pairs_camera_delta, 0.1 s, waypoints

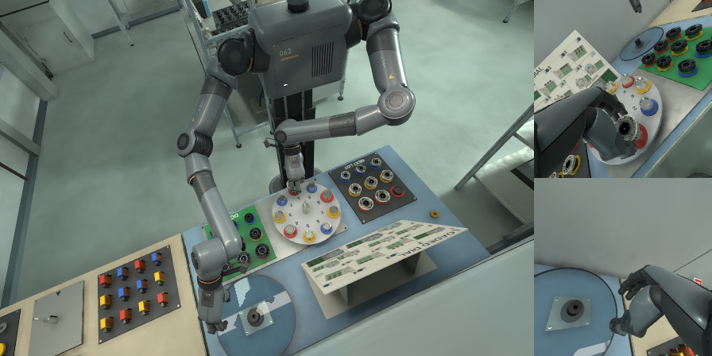R -124 387 746, 14 53 84, -19 84 -50, 46, tips 16 16 124, 26 77 124, 6 78 125, -13 40 66. L 104 21 1020, 14 54 83, -16 -82 55, 47, tips 17 -14 123, 26 -78 124, 6 -78 125, -13 -42 56. Base. Camera 932, -14 -54 -83

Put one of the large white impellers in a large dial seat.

R: position x=+0 y=-1 z=+0 grip=+1 thumb thumb_x=+0 thumb_y=-1 thumb_z=+0 index index_x=+0 index_y=+0 index_z=+0 middle middle_x=+0 middle_y=+0 middle_z=+0 ring ring_x=+0 ring_y=+0 ring_z=-1 | L: position x=+1 y=+2 z=+3 rotation rx=+0.0 ry=-0.2 rz=+0.2 grip=-14 thumb thumb_x=+1 thumb_y=-13 thumb_z=-2 index index_x=-1 index_y=+7 index_z=-1 middle middle_x=+0 middle_y=+7 middle_z=-2 ring ring_x=+0 ring_y=+0 ring_z=+0 | base forward=+0 left=+0 turn_left=+0.0
